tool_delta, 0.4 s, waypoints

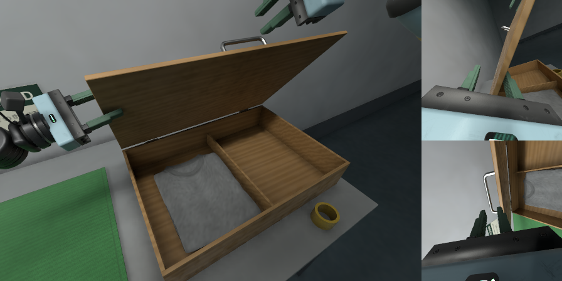R 104 61 430, -40 63 66, 34 78 -53, 24. L -224 214 386, 78 -10 61, 54 59 -60, 50. Base. Head 0 40. Camera 615, 0 64 76, 100 0 0

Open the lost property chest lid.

R501500501 L490435510509495479499 B500500500 E499500
